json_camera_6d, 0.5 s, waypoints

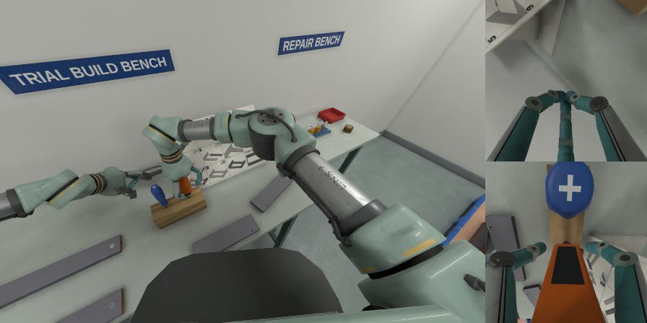R -207 92 588, 0 70 71, -2 -71 70, 71, tips 0 -43 146, 38 22 147, -38 22 147. L -412 63 621, 6 -1 100, 7 100 0, 0, tips 0 7 147, 7 -5 147, -7 -5 147. Base. Camera 622, 0 -70 -71
{"right": {"position": [-0.207, 0.092, 0.588], "rotation": [-1.000, 0.013, -0.014, -0.019, -0.711, 0.703], "gripper": 0.071, "thumb": [0.000, -0.043, 0.146], "index": [0.038, 0.022, 0.147], "middle": [-0.038, 0.022, 0.147]}, "left": {"position": [-0.412, 0.063, 0.621], "rotation": [0.995, -0.073, -0.063, 0.074, 0.997, 0.003], "gripper": 0.000, "thumb": [0.000, 0.007, 0.147], "index": [0.007, -0.005, 0.147], "middle": [-0.007, -0.005, 0.147]}, "base": [0.000, 0.000, 0.000]}

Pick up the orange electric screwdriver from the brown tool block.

{"right": {"position": [-0.207, 0.093, 0.588], "rotation": [-1.000, 0.013, -0.014, -0.019, -0.711, 0.703], "gripper": 0.052, "thumb": [0.000, -0.035, 0.146], "index": [0.029, 0.016, 0.147], "middle": [-0.029, 0.017, 0.147]}, "left": {"position": [-0.412, 0.063, 0.621], "rotation": [0.995, -0.074, -0.063, 0.074, 0.997, 0.003], "gripper": 0.000, "thumb": [0.000, 0.003, 0.145], "index": [0.002, -0.001, 0.144], "middle": [-0.002, -0.001, 0.144]}, "base": [0.000, 0.000, 0.000]}
